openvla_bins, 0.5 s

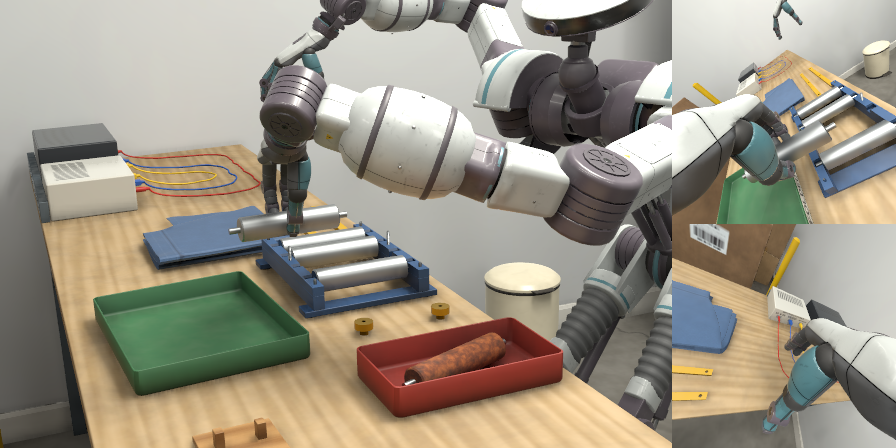R -90 -288 2169, 5 96 29, -99 2 11, 119, tips 21 -14 152, 30 130 154, 6 130 155. L -79 -10 1491, 0 92 39, 36 36 -86, 34, tips 21 -29 153, 33 -83 155, 9 -83 154. Base. Camera 575, -4 -96 -29

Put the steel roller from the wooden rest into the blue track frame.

128 128 128 128 128 128 255 128 128 128 128 128 128 128 128 128 128 128 128 128 128 128 40 127 128 127 128 128 128 128 128 128 36 110 128
